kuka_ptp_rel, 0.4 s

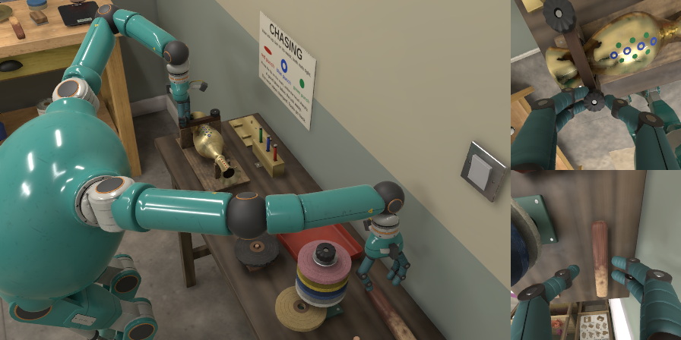R joints 126 77 -106 45 104 -85 -4, 611 -572 99, 0 -19 -98, 100 -7 1, 46, tips 0 -32 145, 12 31 146, -12 31 147. L joints 137 87 -89 130 -70 85 -42, 402 210 127, 1 0 -100, -38 -92 -1, 21, tips 0 20 145, 12 -18 146, -12 -20 146. Torso joints 339. Base. Camera 3 -1144 1092, 33 69 -64, 90 -43 1

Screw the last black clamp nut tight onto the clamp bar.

R: PTP_REL {A1 -0.09, A2 -0.12, A3 0.01, A4 -0.21, A5 0.05, A6 0.01, A7 -0.10}
R: GRIP(46.4)
L: PTP_REL {A1 -3.85, A2 0.07, A3 4.55, A4 0.10, A5 -0.33, A6 1.46, A7 -45.20}
L: GRIP(6.5)
